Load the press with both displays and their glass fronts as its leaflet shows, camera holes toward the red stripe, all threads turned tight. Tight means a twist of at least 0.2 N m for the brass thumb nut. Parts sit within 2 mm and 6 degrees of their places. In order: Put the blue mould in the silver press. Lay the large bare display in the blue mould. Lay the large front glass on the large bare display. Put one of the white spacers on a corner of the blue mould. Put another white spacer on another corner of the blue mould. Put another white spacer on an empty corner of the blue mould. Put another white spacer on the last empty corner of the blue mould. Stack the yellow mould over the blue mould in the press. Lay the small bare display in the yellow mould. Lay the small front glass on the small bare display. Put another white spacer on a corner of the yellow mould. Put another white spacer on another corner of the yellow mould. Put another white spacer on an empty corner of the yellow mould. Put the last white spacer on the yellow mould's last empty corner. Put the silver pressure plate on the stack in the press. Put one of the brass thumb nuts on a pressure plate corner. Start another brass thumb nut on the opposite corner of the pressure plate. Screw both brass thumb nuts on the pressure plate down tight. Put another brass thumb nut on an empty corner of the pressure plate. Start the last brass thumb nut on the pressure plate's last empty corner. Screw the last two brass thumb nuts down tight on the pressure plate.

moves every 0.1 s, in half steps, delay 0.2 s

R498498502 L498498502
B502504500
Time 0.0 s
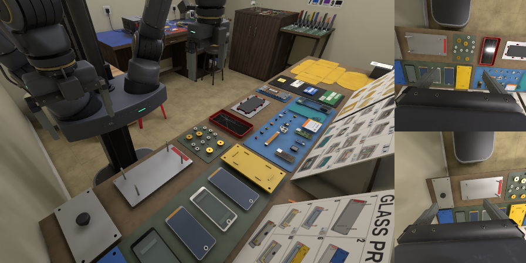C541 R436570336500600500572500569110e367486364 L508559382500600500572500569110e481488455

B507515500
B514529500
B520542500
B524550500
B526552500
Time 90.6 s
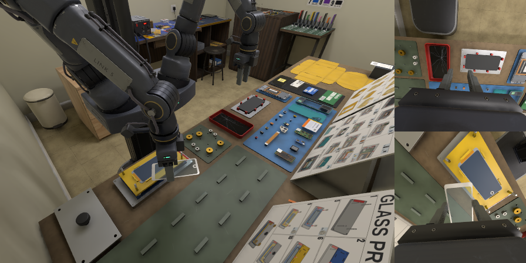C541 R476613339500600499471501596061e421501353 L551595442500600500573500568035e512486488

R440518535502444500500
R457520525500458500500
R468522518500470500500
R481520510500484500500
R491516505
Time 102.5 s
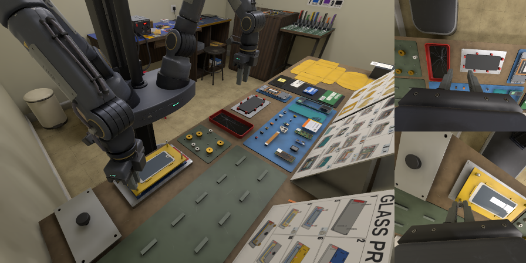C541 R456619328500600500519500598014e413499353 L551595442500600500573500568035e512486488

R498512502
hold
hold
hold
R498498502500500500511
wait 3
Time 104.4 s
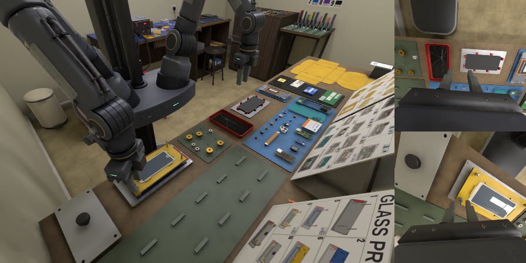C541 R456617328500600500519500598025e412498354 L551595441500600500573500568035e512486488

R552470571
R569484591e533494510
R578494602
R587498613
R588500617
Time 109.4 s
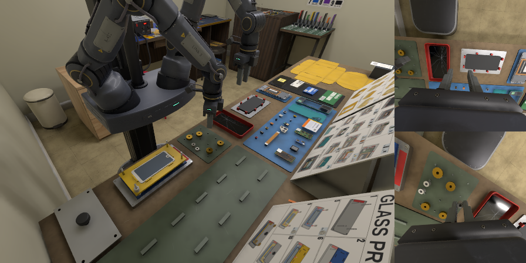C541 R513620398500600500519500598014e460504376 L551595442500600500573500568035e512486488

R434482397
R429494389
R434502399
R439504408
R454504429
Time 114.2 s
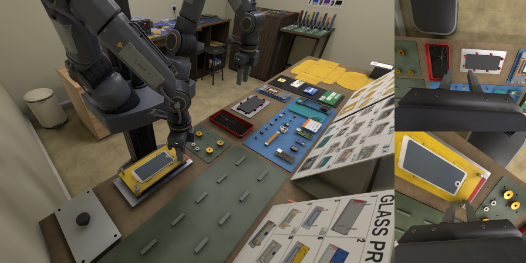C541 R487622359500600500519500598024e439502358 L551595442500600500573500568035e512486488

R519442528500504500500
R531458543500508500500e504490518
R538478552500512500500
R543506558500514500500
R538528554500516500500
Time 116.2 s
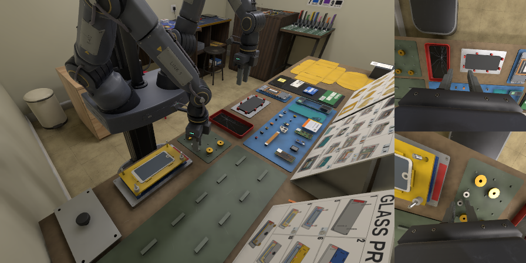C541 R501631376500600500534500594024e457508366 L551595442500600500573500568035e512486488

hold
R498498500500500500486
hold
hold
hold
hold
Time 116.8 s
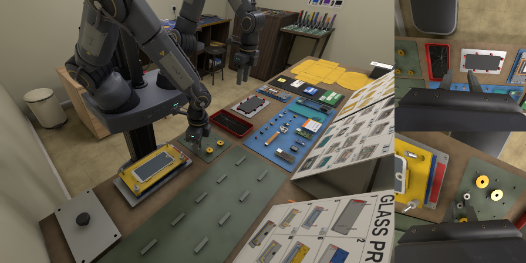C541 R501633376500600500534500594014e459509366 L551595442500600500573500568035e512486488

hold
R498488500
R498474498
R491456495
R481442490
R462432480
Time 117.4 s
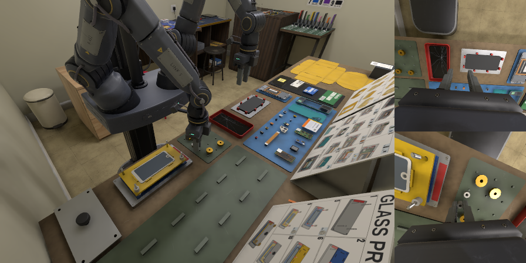C541 R501629376500600500534500594014e457508366 L551595442500600500573500568035e512486488

R442432468
R423448456
R403462445
R388482436
R384494433
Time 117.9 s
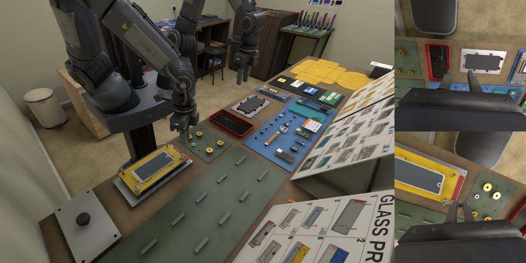C541 R488614368500600500534500594014e439497365 L551595442500600500573500568035e512486488

R381502431
R382504433
R393504440
R405502446
R425502458
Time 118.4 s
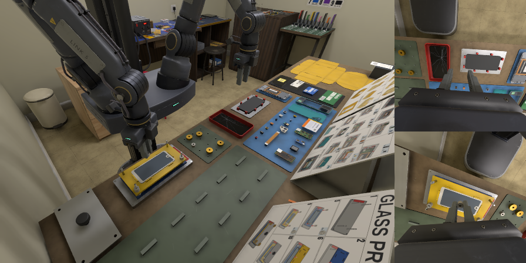C541 R458614351500600500534500594014e414492363 L551595441500600500573500568035e512486488

R444500468
R464500480
R481500490
R494500497
R498500498
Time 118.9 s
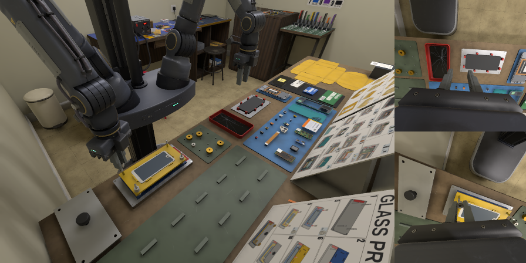C541 R442614342500600500534500594014e404491365 L551595441500600500573500568035e512486488

hold
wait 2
R498502502
R498506502
R498512502
R498514502
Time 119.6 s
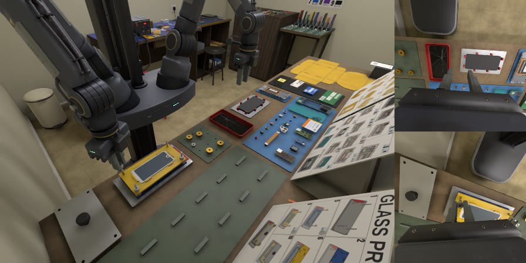C541 R442615342500600500534500594014e404492365 L551595441500600500573500568035e512486488

R498510502
hold
hold
hold
R498518500
R498536500
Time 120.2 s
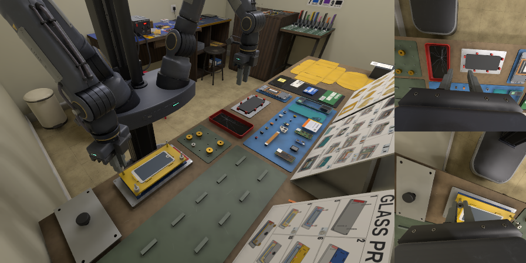C541 R442617342500600500534500594014e405493363 L551595441500600500573500568035e512486488

R498538502
R498526502
R498512502e504510485
hold
hold
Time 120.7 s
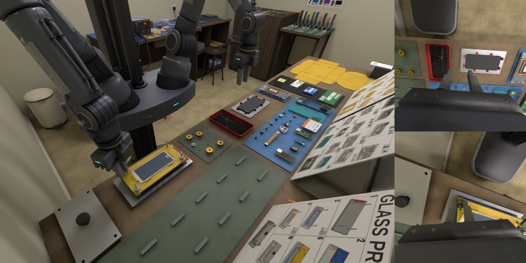C541 R442624342500600500534500594014e409496358 L551595441500600500573500568035e512486488

hold
R500500500500500500510
hold
hold
R498500502
hold
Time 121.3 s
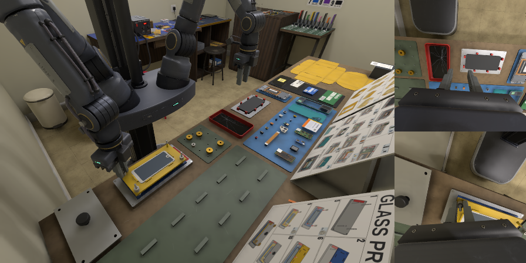C541 R442624342500600500534500594014e409496357 L551595442500600500573500568035e512486488

hold
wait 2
R498490500
R500478500
R500460502
R502448504
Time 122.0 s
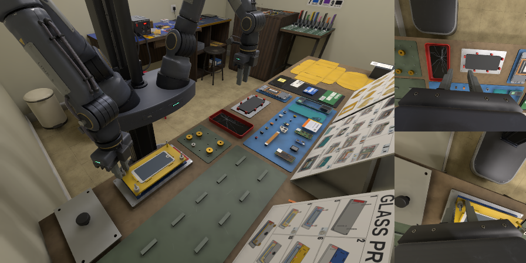C541 R442623342500600500534500594024e409496357 L551595441500600500573500568035e512486488

R509442509
R520442516
R538452530
R557466544
R577482558
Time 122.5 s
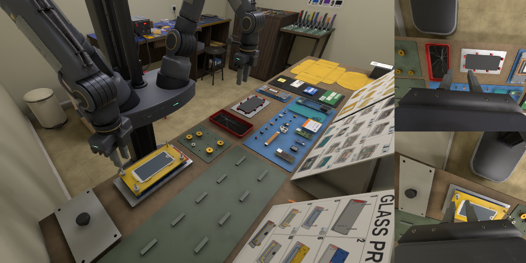C541 R446609345500600500534500594024e402490368 L551595442500600500573500568035e512486488

R590492568
R601498577
R604500579
R606500581
R599500577
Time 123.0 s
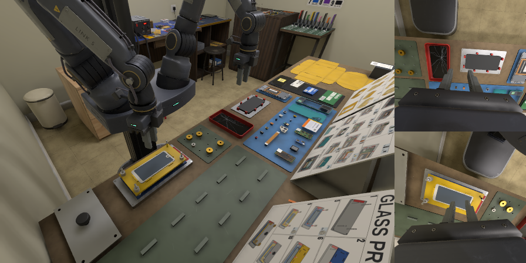C541 R470607362500600500534500594024e417491366 L551595441500600500573500568035e512486488

R593504572
R582510563
R566522551
R548534537
R529546523
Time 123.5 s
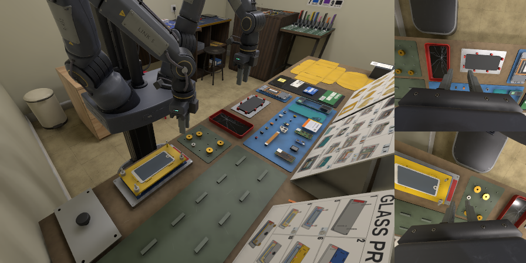C541 R493609379499600500534500594024e439495368 L551595442500600500573500568035e512486488

R513552511
R504550504
R500542502
R498530502
R496516500e509512493
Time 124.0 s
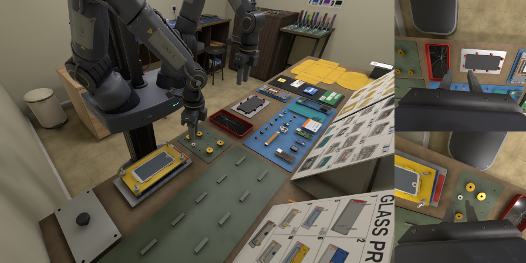C541 R498621382500600500534500594024e450501368 L551595442500600500573500568035e512486488

R496506498
hold
hold
R500520500
R500542500
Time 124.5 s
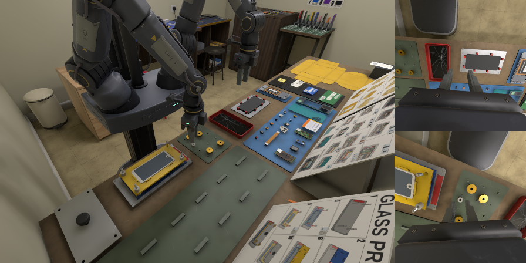C541 R498624382500600500534500594024e452503367 L551595442500600500573500568035e512486488

R498544500
R498532500
R498514500
R498504500
hold
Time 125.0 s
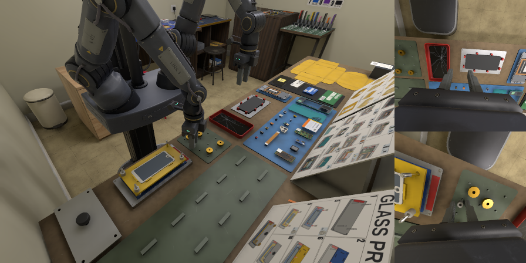C541 R498633382500600500534500594024e458508368 L551595442500600500573500568035e512486488

R498500500500500500486
hold
hold
hold
hold
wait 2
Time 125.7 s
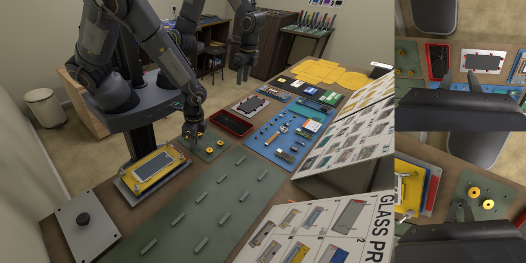C541 R498633382500600500534500594014e459508368 L551595442500600500573500568035e512486488

R498498500500500500495
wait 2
R498488500
R496476500
R490456497
R479442492
R460434486
R441438479
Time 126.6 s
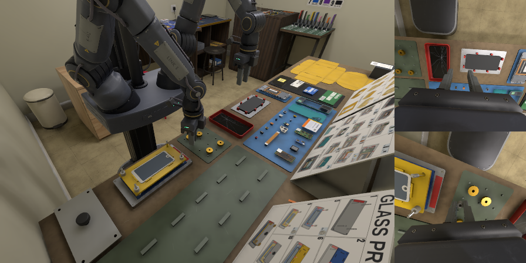C541 R497626381500600500534500594014e455505367 L551595442500600500573500568035e512486488

R429450474
R422464471
R429484474
R441496479
R460502486
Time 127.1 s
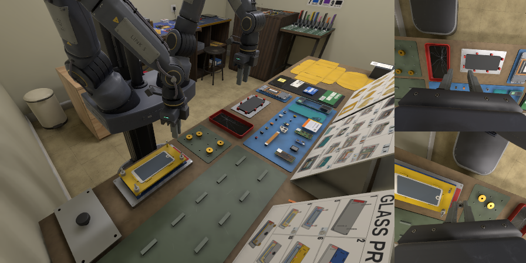C541 R481614376500600500534500594014e434494367 L551595442500600500573500568035e512486488

R477502493
hold
R498500498
hold
R498500500
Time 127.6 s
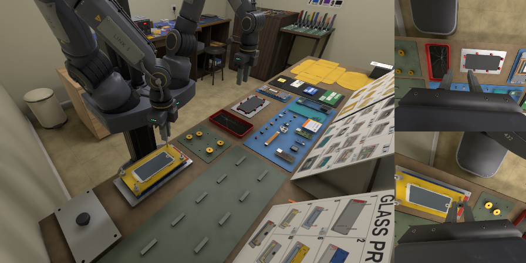C541 R474614373500600500534500594014e428493366 L551595442500600500573500568035e512486488

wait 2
R498504500
R498508500
R498512500
R498514502
R498510502
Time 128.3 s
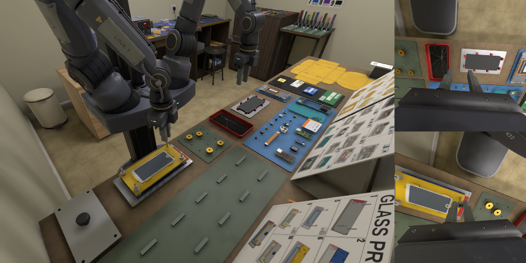C541 R474615373500600500534500594014e428493366 L551595442500600500573500568035e512486488

hold
hold
R498518500
R498536500
R498538500
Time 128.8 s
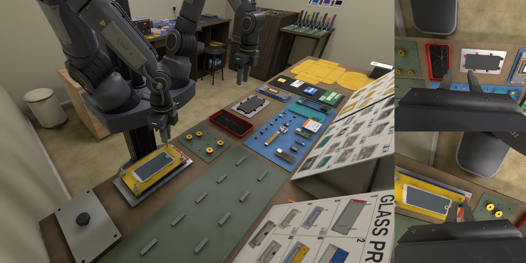C541 R474617373500600500534500594014e430494365 L551595442500600500573500568035e512486488

R498526502
R498512500
hold
R498500500
hold
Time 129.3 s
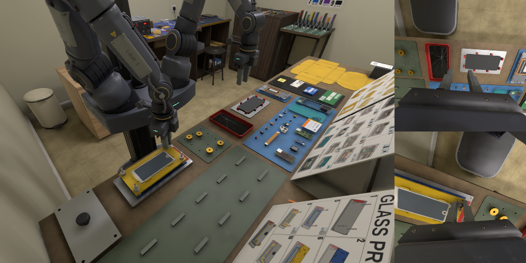C541 R474624373500600500534500594014e437497364 L551595442500600500573500568035e512486488

R498500500500500500510
hold
hold
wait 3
R498488500
R498476500
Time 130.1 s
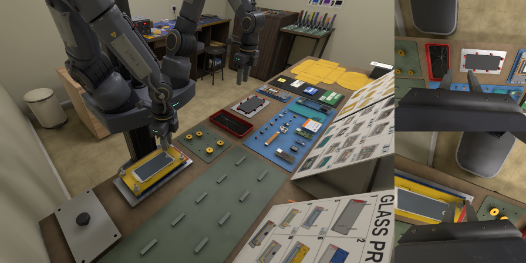C541 R474625373500600500534500594024e437497364 L551595442500600500573500568035e512486488

R498460500
R496448498
R488440487500504498500
R479442474500506500524
R463456456500510500500
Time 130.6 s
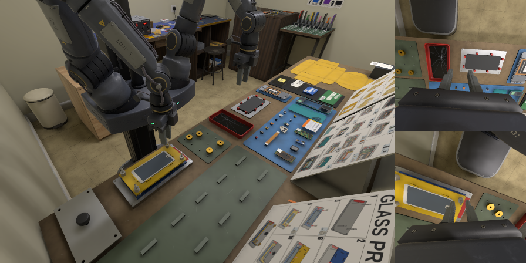C541 R473614372500600500535500594024e426492366 L551595442500600500573500568035e512486488

R451468437500512500500
R436484417500516500500
R426494402500518500500
R420498394500520500500
R415498387500522500500
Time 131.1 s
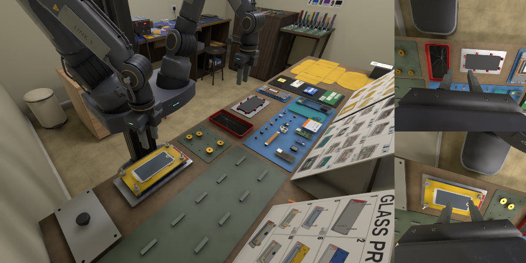C541 R462607357500600500544500590047e412490368 L551595442500600500573500568035e512486488

R415500389498522502500
R417500389498522502500
R420500394498522500500
R422502398500520500500
R434510415500516500500
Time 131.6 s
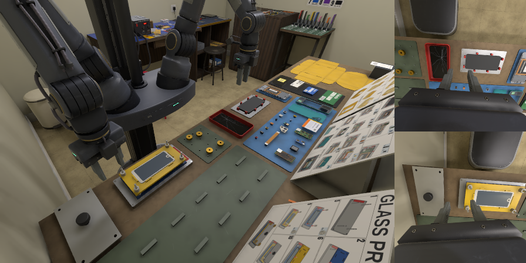C541 R440607328500600500561500579048e402491366 L551595441500600500573500568035e512486488

R448520429498514500500e492524463
R462532452498510500500
R474540467498506500500
R488542483
R495540494498502500500
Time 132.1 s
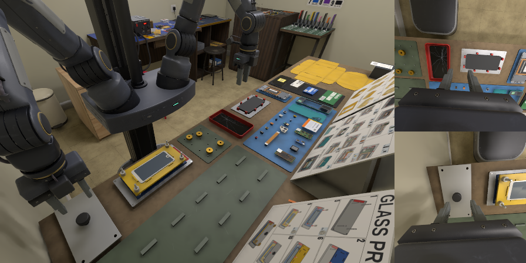C541 R426612310500600501570499571048e399496358 L551595441500600500573500568035e512486488

R498528500
R498518502
R500506502500500500500
R500502502
hold
